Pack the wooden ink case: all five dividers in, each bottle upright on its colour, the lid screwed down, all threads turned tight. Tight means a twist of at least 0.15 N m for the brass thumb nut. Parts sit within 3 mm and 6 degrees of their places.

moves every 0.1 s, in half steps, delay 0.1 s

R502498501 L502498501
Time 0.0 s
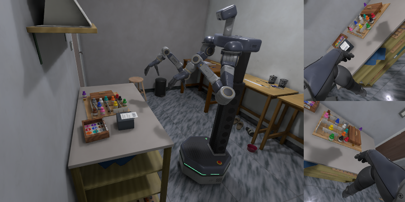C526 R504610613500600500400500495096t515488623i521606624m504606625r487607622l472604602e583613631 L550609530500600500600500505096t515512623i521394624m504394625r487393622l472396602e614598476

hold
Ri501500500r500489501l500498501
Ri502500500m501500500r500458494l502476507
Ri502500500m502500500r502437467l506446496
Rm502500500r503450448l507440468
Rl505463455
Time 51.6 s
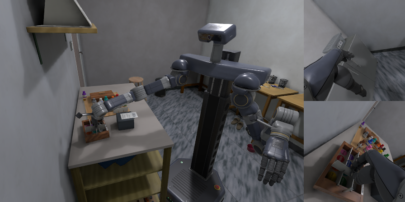C526 R415653466491599512459485590000t515540623i524551625m506552625r490543556l478542551e481607495 L610627361488598484558520579096t515512623i521394624m504394625r487393622l472396602e656647421

R499500502500500500500
R499500502
hold
hold
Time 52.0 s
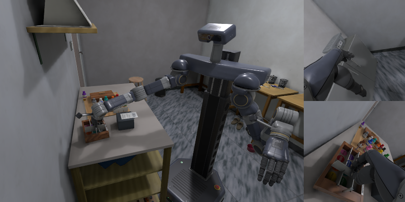C526 R414653466491599512459485590000t515541623i524551625m506552625r490543556l478542551e481607495 L609627360488598484559520579096t515512623i521394624m504394625r487393622l472396602e656648420

hold
hold
R500502503500500497500
R502506501502498494500
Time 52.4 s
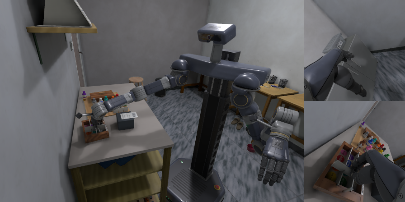C526 R414653466491599512459485590000t515541623i524551625m506552625r490543556l478542551e481607495 L610627361488598484558520579096t515512623i521394624m504394625r487393622l472396602e656647421

R500512500505496494500
R500516500507496492500
R500520500504498493500
R500524503
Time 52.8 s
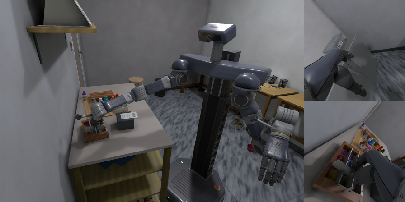C526 R414653466494599516457483589000t515541623i524551625m506552625r490543556l478542551e482605491 L610627361488598484558520579096t515512623i521394624m504394625r487393622l472396602e656647421

R500528503i493478488m498481488
R497502503500500497500t506537478i494480490
hold
hold
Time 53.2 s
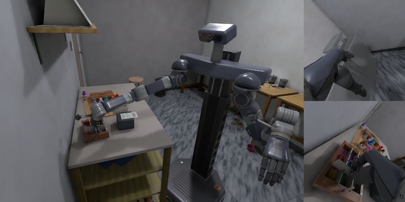C526 R414653466495599516457483589000t515541623i523552625m507552625r490543556l478542551e482605490 L610627360488598484559520579096t515512623i521394624m504394625r487393622l472396602e656648420

hold
hold
hold
R505502504t503524489i497487494m498488493
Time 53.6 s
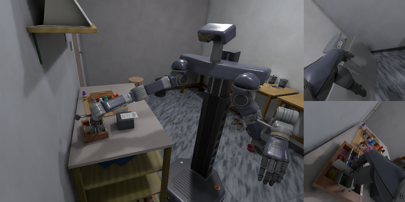C526 R414653466494599516457484589000t515541623i523552625m507553625r490543556l478542551e482605490 L610627360488598484558520579096t515512623i521394624m504394625r487393622l472396602e656647420

Rt500504499i500498499m500498499
Rt500499500i500501500m500501500
Rt500498500i500502500m500502500
Rt500497500i500503500m500503500
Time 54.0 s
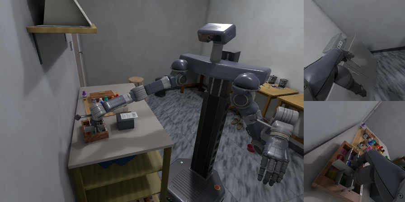C526 R414653466495599516457484589001t515539624i523554626m508555626r490543556l478542551e482605491 L610627361488598484558520579096t515512623i521394624m504394625r487393622l472396602e656647421

Rt500495500i500507500m500507500r500499501l500499501
Rt500494500m499506499r500499502l501497503
Rt500497501i500504500r500500505l501497504
R502496504m499501500r500499504l501499505
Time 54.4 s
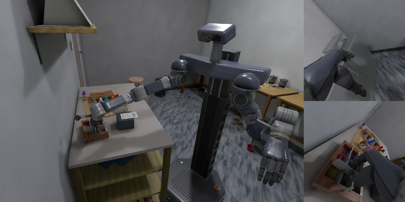C526 R414654466495599516457484589012t515533624i523561626m507561625r490542558l478540553e482605491 L610627361488598484558520579096t515512623i521394624m504394625r487393622l472396602e656647421

Rr500499507l500500504
Rm499499500l500500502
Rr500499504l500500502
hold
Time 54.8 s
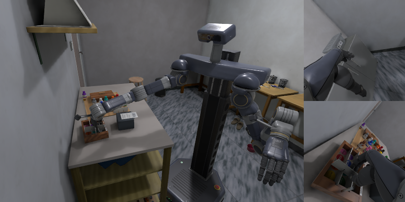C526 R414653466495599516457484589012t515533625i523561626m506560625r490540565l478539558e482605491 L610627361488598484558520579096t515512623i521394624m504394625r487393622l472396602e656647421

Rl501500502
R497498503494498498500t500498500i501502500m500502500
R493498505485494495500
R493498505483494496500t500506500i500494500m500496500
R497498503t500506500i500494500
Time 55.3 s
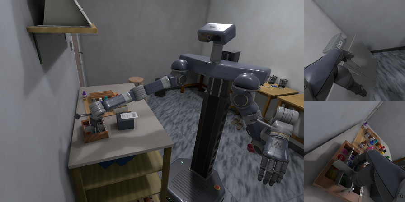C526 R413653466497600509454490589015t515532625i524562626m506562625r490540566l479539559e481606496 L610627360488598484558520579096t515512623i521394624m504394625r487393622l472396602e656647421

Rt500506500i500493500m500495500
Rt500501499i500493499m500495500
Rm500495500
Rm500495500
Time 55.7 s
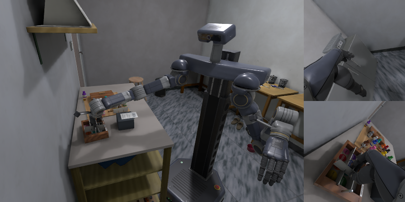C526 R413653466498600507454493588002t515537624i524553626m506555625r490540566l479539559e481606496 L610627360488598484558520579096t515512623i521394624m504394625r487393622l472396602e656647421

Rt501509497i499497498m500498498
Rt503526490i497490496m499492494r500501498l500500498
Rt505538480i495484492m499486490r500500497
Rt506539478i495480490m499483490r500500497l501500497
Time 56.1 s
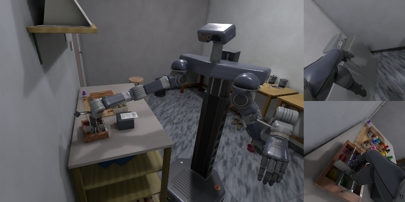C526 R413653466498600507454493588000t515540623i524552625m506552624r490540565l479539558e481606496 L610627361488598484558520579096t515512623i521394624m504394625r487393622l472396602e656647421

Rr500500497
Rr500500497l501501498
Ri495479489m499483489r500500497l500500498
R503498503501500498500r500500497l500500498
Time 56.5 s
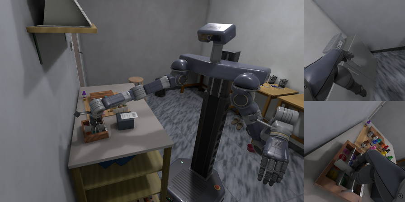C526 R413653466498600507454493589000t515541623i523552625m506552624r490540561l479540555e481606496 L610627361488598484558520579096t515512623i521394624m504394625r487393622l472396602e656648421

R502496501508500494500
R501494498514498491500r500501497l500501498
R501492498515498489500
R504492501514498491500
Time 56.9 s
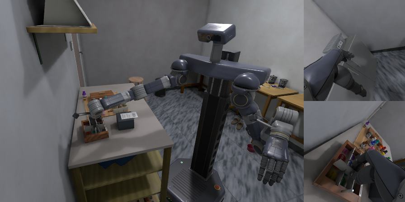C526 R413653466503599514453489588000t515541623i524552625m507552624r490541558l479540553e483601486 L610627361488598484558520579096t515512623i521394624m504394625r487393622l472396602e656648421

R506492502t505536478r499501499l500501499
hold
R503498505500500500500
Rt505536479r500502499
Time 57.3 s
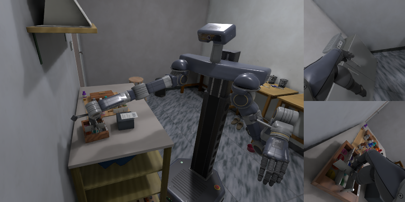C526 R413651466506598518452487587000t515541623i524552625m507552624r490541557l478541552e485598483 L610627361488598484558520579096t515512623i521394624m504394625r487393622l472396602e656648421

hold
hold
hold
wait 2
R505500504
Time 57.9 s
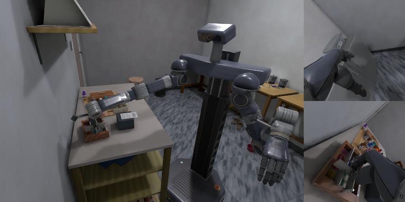C526 R413652466506598518452487587000t515541623i524552625m507552624r490543556l478542551e485598483 L610627361488598484558520579096t515512623i521394624m504394625r487393622l472396602e656648421

hold
hold
hold
hold
R503496503t504530485i495483492m498486492
